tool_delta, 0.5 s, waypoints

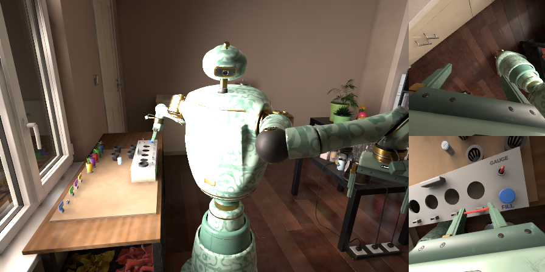R -349 619 1667, -29 94 -17, -13 13 98, 49. L 461 380 578, 0 100 0, -80 0 60, 110. Base. Camera 772, 0 33 94, 100 -1 0

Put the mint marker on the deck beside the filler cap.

R498502502496509497495 L500500500 B500500500
